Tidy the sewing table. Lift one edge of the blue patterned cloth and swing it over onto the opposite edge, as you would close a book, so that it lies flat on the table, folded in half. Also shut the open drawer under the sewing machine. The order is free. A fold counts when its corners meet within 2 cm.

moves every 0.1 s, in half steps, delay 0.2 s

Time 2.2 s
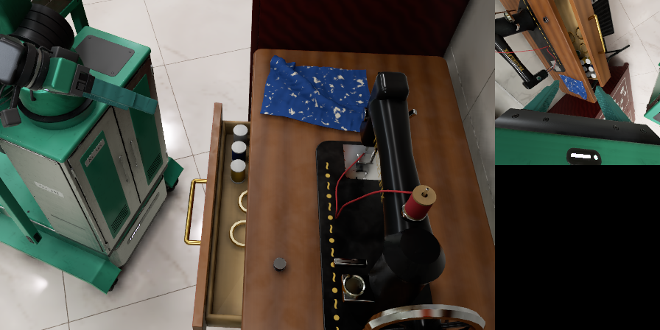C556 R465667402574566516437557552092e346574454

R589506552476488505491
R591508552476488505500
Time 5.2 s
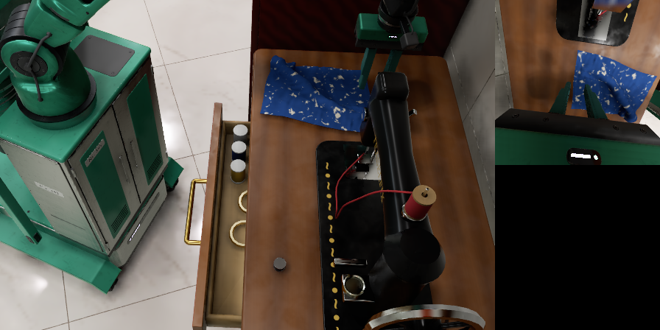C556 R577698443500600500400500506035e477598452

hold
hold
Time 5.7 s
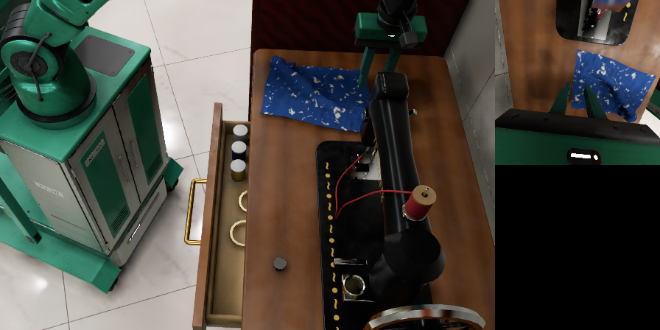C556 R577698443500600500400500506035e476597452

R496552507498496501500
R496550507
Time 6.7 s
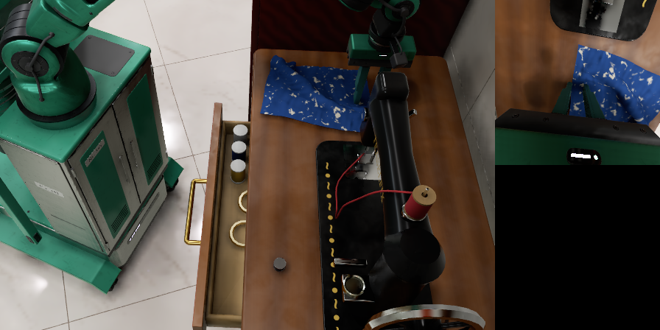C556 R577713445500600499400500503029e479601454

R490504501
R490504501500500500490
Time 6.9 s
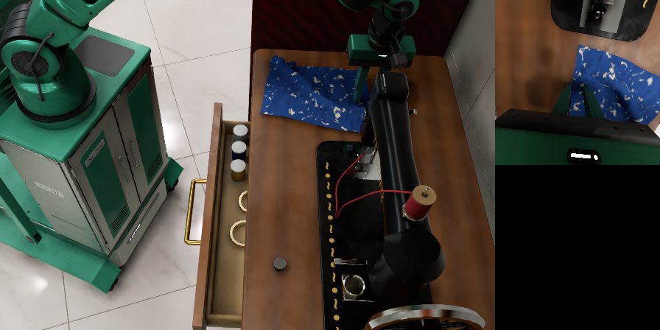C556 R577713445501600500400501503029e479600454

R490504501501500502491
R490504501501500502491
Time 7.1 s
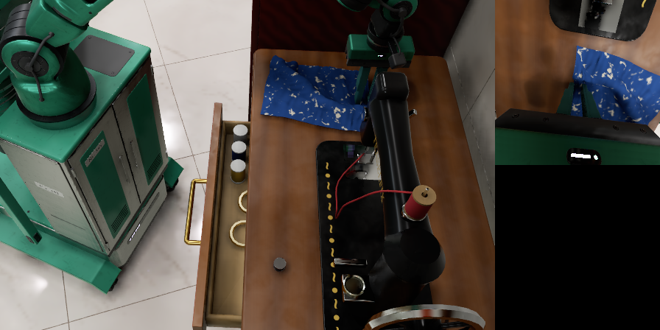C556 R576713445501600500400501503019e479600454

R492504500500500500495
R494504500498500501495
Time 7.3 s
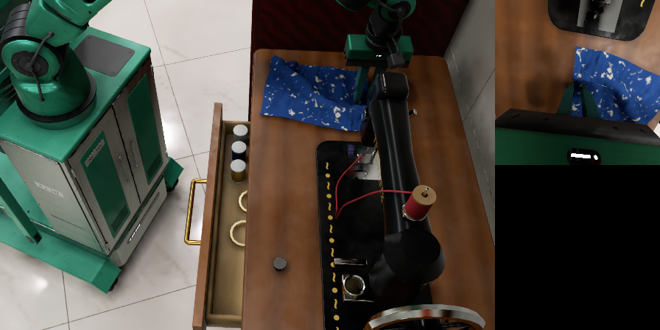C556 R575713445500600500400500503010e478599454

R494504502
hold
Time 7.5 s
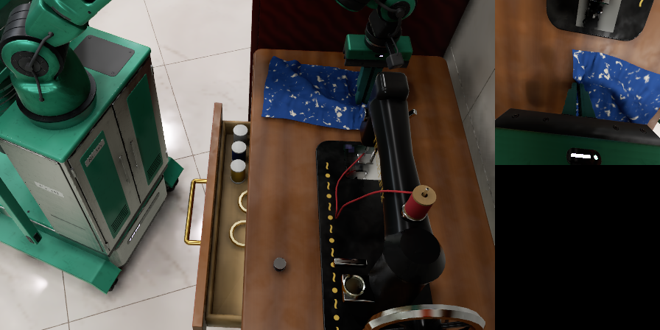C556 R575713445501600500400501503003e478599455

hold
hold
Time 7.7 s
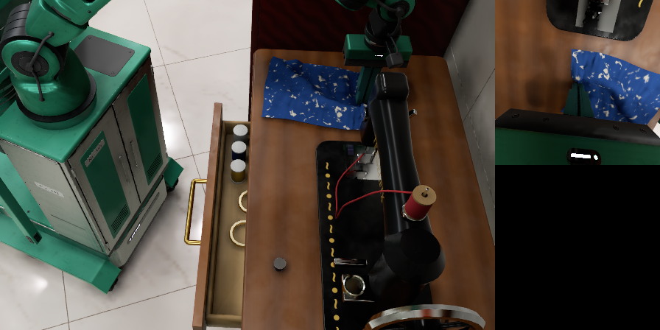C556 R575713445501600499400501503003e478599455

hold
R496492501499502498500
R494480502501504496500
R495458504500508492500
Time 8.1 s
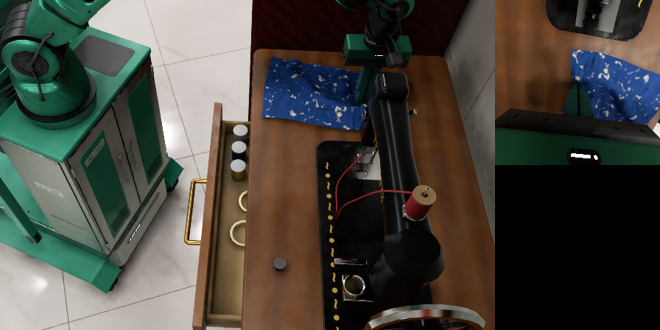C556 R575712445501600499400501503003e477599455

R496440501498512488500
R497428503497514484500
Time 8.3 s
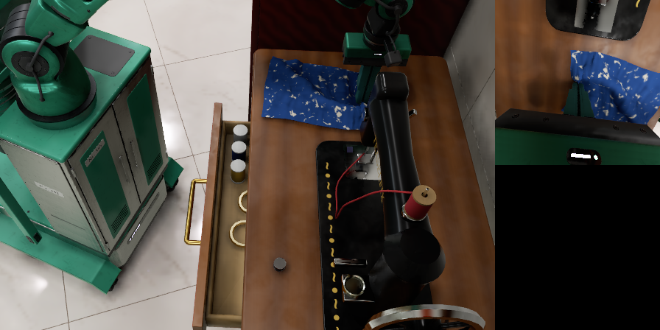C556 R574710445503600500400503505003e475596455

R496430501497512482500
R495430504497510482500e474478510
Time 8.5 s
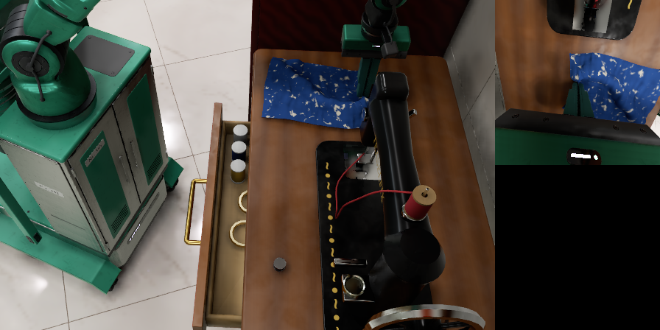C556 R574703445508600499401508510003e469591456

R494428502496508480500e472478511
R494430502496508480500e471480509
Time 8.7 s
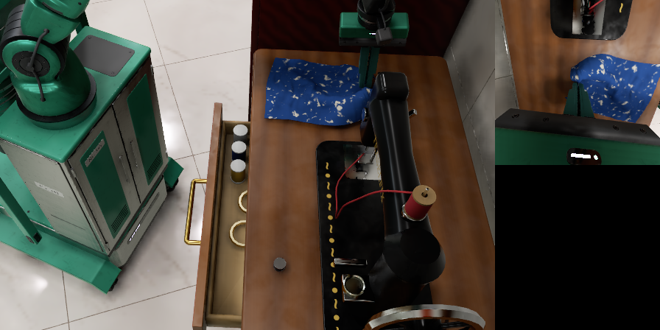C556 R574695445515599497402515515003e463586457

R494434500496508480500
R497450503497504484500
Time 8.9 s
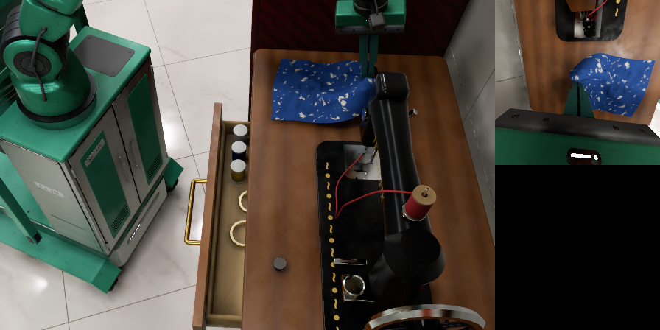C556 R574690445520598496404521516003e460584458

R496468501497502490500
R496486499
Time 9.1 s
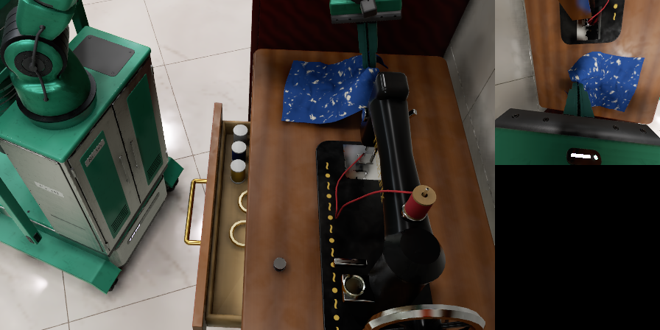C556 R573681445529595493407530519003e452579460

R498492501499500498500
hold
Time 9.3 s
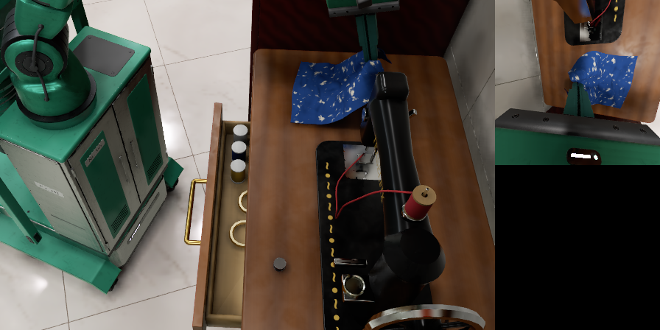C556 R573678445531595493407532520003e450578460

hold
hold
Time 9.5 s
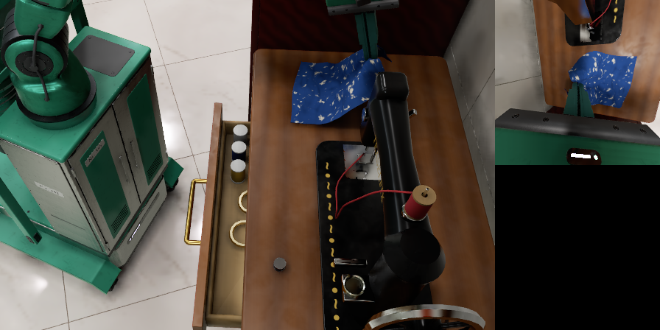C556 R573678445532595493407532520003e450578460

hold
hold
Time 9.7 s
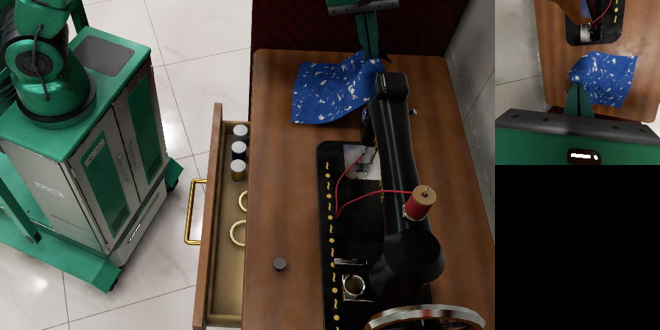C556 R573678445532595493407533519003e450578460

hold
hold
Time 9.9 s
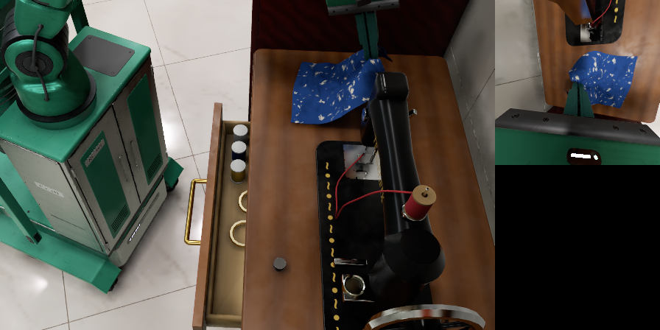C556 R573678445532595493407533520003e450578460

hold
hold
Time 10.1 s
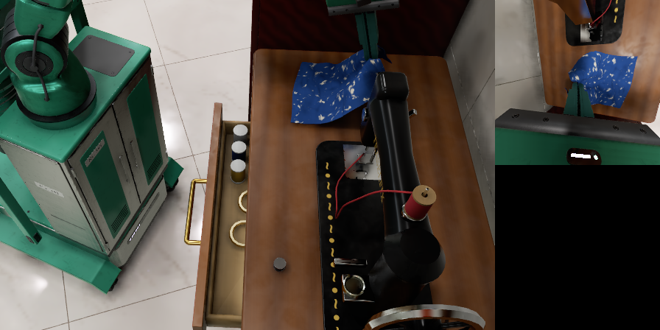C556 R573678445532595493407532520003e450578460

hold
hold
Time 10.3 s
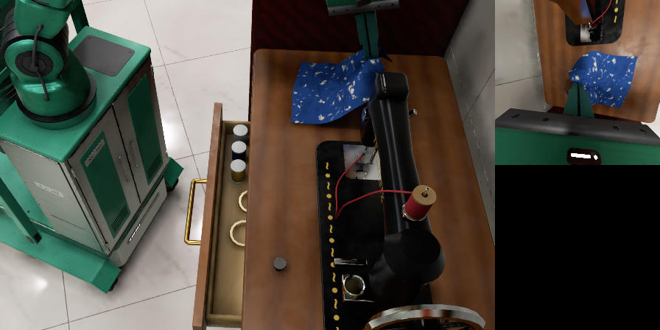C556 R573678445532595493407532520003e450578460

hold
R496502501498500494500
R496506501499500490500
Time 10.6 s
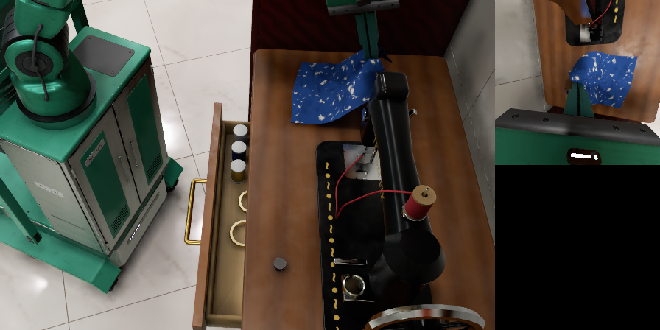C556 R573678445532595493407532520003e450578460

R495512504497500482500
R494520502494500473500
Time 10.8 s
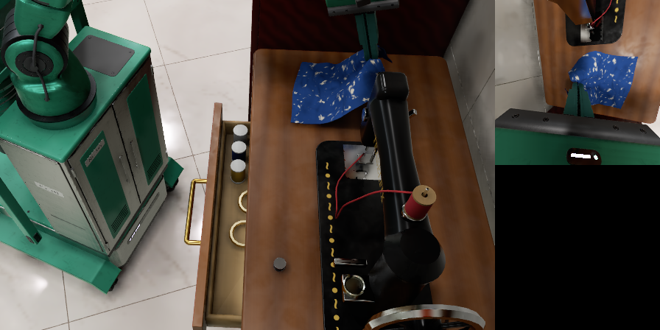C556 R573679445534594492408535519003e449577460

R492524502492500467500
R490524501493500464500
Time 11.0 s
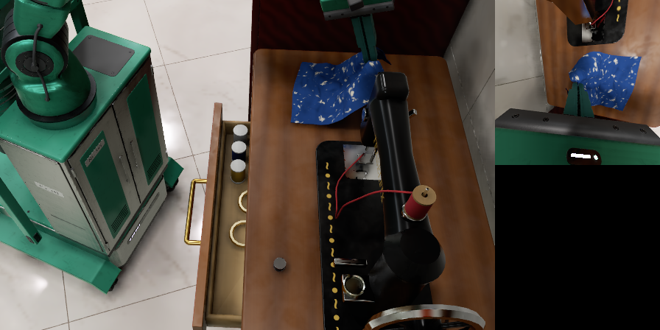C556 R573680445539592492410539519003e447576460

R487526504493498464500
R480526502491498465500
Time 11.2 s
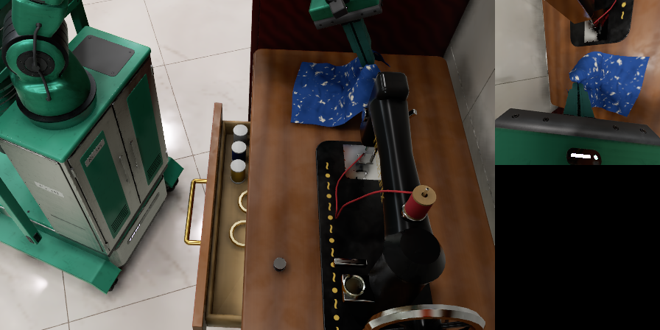C556 R572684445552584489417554518003e441573461

R472528504491500463500
R461524508493500462500
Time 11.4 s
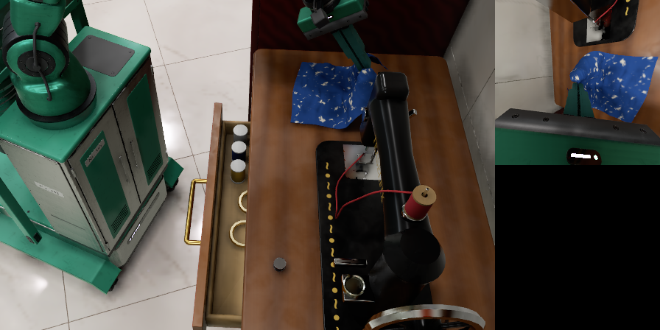C556 R571686445561579488423562516003e439573462

R445526513494500466500
R433530514493500471500
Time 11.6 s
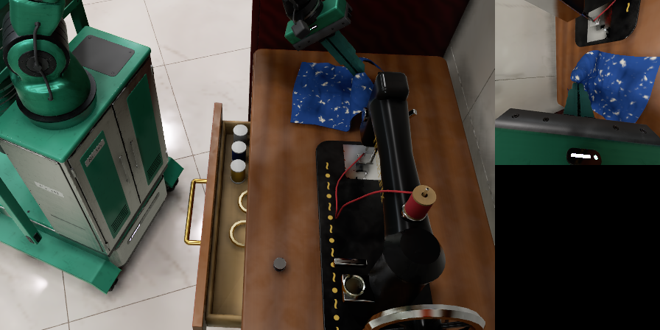C556 R567691445573566485435575513003e437572463

R432536517495500478500
R440540516498500486500
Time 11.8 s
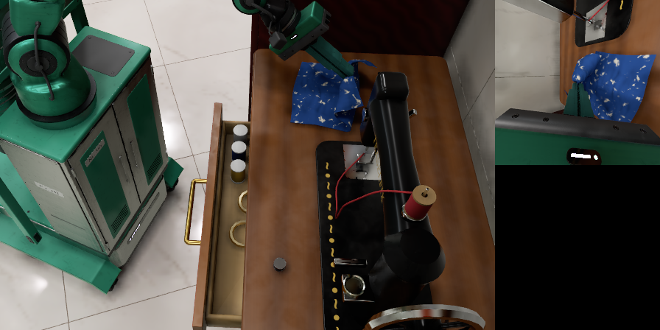C556 R561694446581557484444582512003e438572465

R450544513498500492500e560534540
R457546511
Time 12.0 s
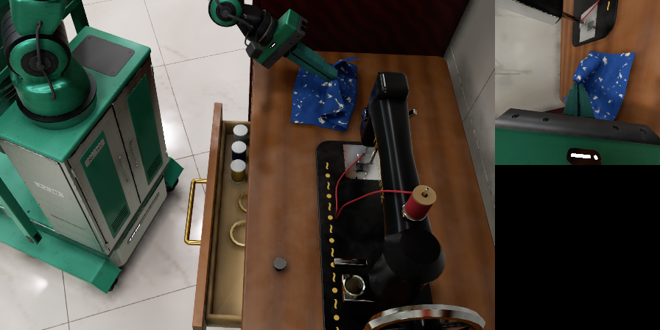C556 R553698448585551483450586510003e440574468

R469536507499502498500
R478526505
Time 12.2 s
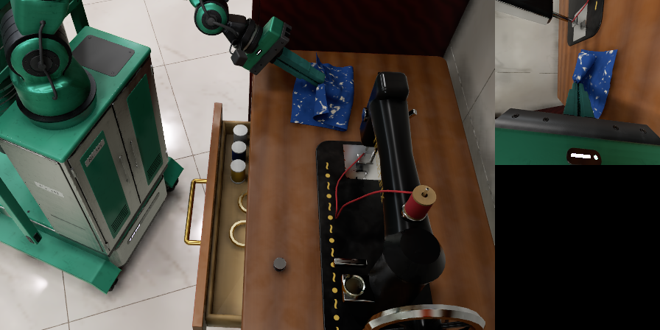C556 R548704449586549483452587510003e444576473

R489514504
hold
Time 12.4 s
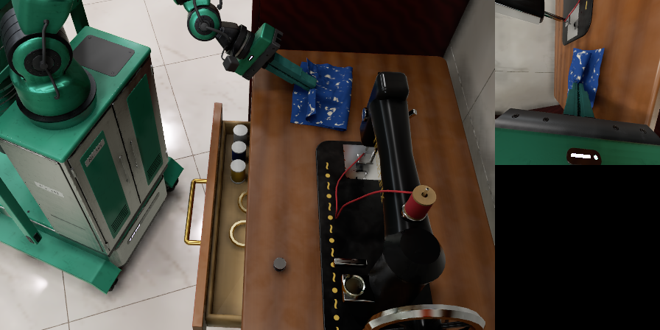C556 R545707450586548483453588510003e447578476

hold
hold
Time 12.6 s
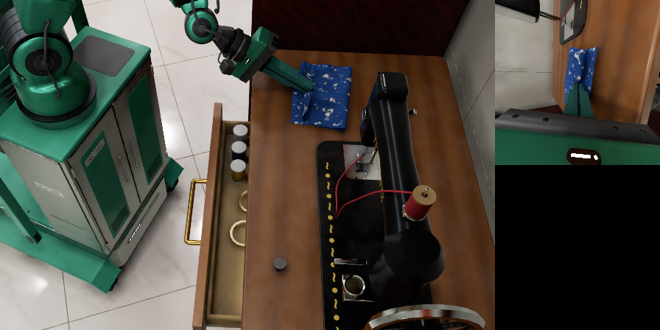C556 R545709450586548483453588510003e448579476

R497496503500500500507
R501490502
R504482501500500500524
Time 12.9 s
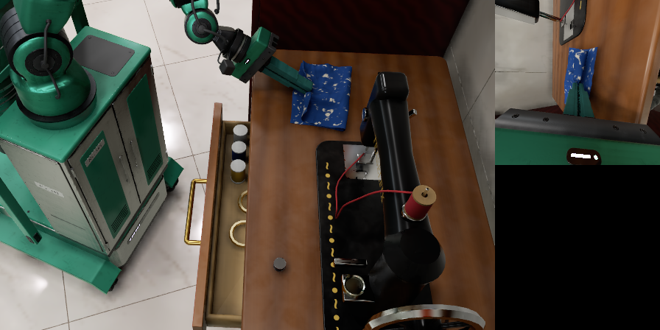C556 R545709450586548482453588510003e447579476

R506482500
R506484500500500500533
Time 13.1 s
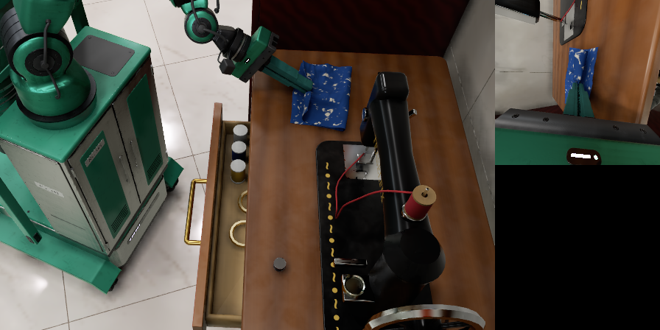C556 R545708450586548483453588510003e447578476

R504486501
R501488502
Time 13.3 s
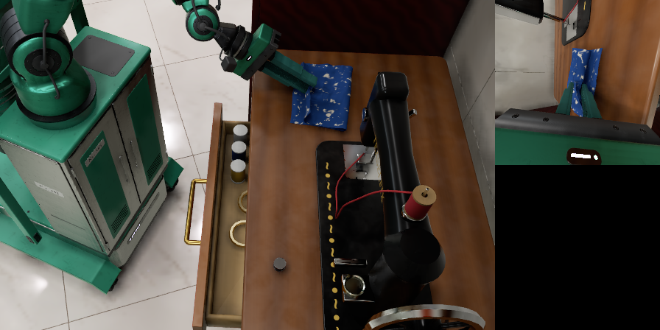C556 R546706450586548483453587510037e444577473

R495490504
R489488505499500504500
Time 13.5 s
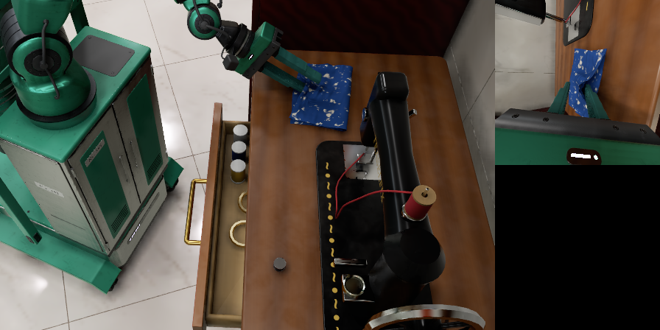C556 R547704449586548483453588510038e443576473

R477478507500500508500
R469468509504500511500
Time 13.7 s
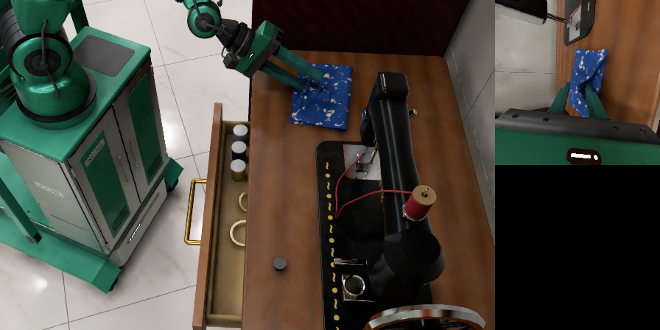C556 R546703449585549482452587510038e441575472

R461462510505500517500
R459458510505500522500
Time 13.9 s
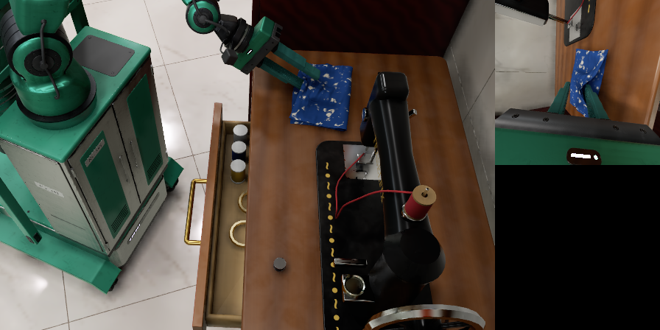C556 R544701450584552483449585511038e434571468

R466464511505500522500
R471472509503500518500
